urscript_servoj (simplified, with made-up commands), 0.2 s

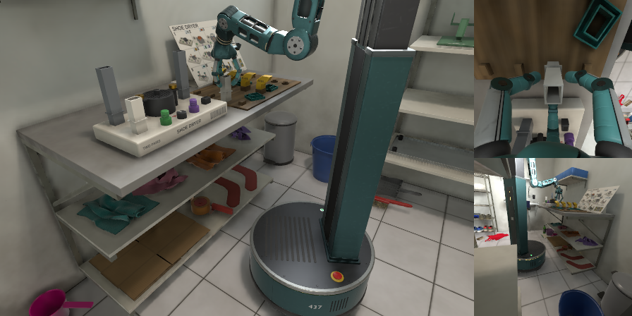R joints 25 0 112 -23 -79 -146, 377 -183 886, -1 0 -100, -49 87 0, 47, tips 0 -32 152, 28 16 152, -27 16 152. Torso joints 761. Base. Camera 204 947 1199, 10 -86 -50, -99 -10 -2
servoj([0.4297, -0.0016, 1.9488, -0.4023, -1.3720, -2.5495])
rq_move(175)
set_thumb([0.000, -0.032, 0.152])
set_index([0.028, 0.016, 0.152])
set_middle([-0.027, 0.016, 0.152])
set_torso([0.761])
set_base([0.000, 0.000, 0.0000])

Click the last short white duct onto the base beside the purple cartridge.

servoj([0.4292, -0.0155, 1.9014, -0.4092, -1.3118, -2.5215])
set_thumb([0.000, -0.031, 0.152])
set_index([0.028, 0.015, 0.152])
set_base([0.000, 0.000, 0.0001])
